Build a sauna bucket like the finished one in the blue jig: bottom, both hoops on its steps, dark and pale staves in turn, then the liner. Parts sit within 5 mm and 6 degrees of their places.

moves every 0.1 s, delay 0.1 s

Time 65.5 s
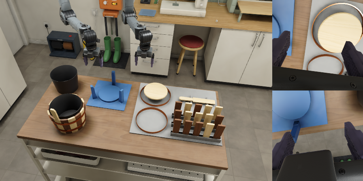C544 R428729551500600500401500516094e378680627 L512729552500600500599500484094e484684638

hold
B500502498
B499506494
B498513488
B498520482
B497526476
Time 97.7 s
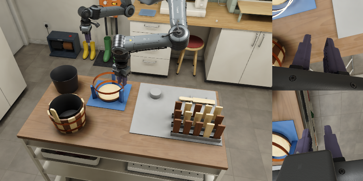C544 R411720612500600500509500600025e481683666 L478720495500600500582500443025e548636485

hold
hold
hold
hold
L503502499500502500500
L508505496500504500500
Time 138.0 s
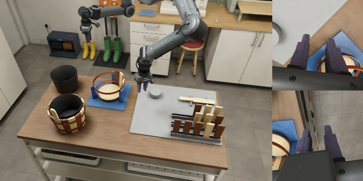C544 R411720612500600500509500600025e482683666 L510741501494600498410494457030e563621480

L534501465501482499500
L533500465501482499500
L533500465500482499500
L533500465500482499500
L534500466501481499500
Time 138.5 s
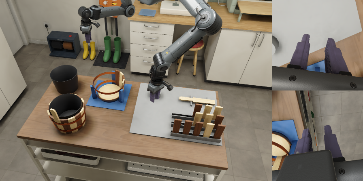C544 R411720612500600500509500600025e482683666 L528741482497600497430496429030e579616484

L534500466501481499500
L533500465501482499500
L533500465501482500500
L533501466501482500500
L533503466501482499500e500498500
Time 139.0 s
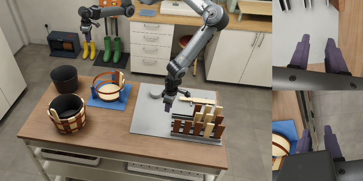C544 R411720612500600500509500600025e482683666 L547741463499600499460499408030e587612487

L530507468501482499500e495502498
L520516477500487500500e489509496
L512525489500492500500
L503524497
L501519500
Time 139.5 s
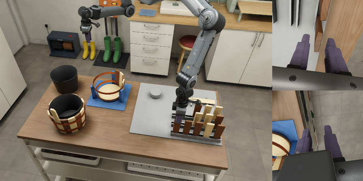C544 R411720612500600500509500600025e482683666 L559749451500600500483500401030e583616486

L500510500
hold
hold
hold
L501500500500500500479
hold
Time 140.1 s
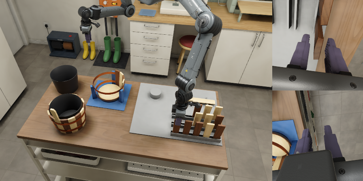C544 R411720612500600500509500600025e482683666 L559753451500600500483500401030e580619485

L500500500
hold
hold
hold
L500498500
L500490500500500500497
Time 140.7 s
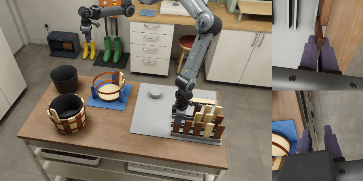C544 R411720612500600500509500600025e482683666 L559753451500600500483500401010e580619485

L500479500
L499467501500502500500
L496458504500506500500
L488462510500511500500
L480471516500516500500
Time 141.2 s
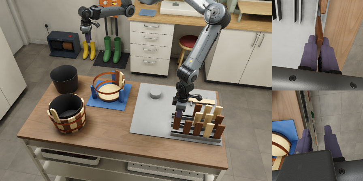C544 R411720612500600500509500600025e482683666 L558737452500600500477500403010e588611488

L475478521501519500500
L473483523501519500500
L472487524500518500500
L471489525500518500500
L471491525500518500500
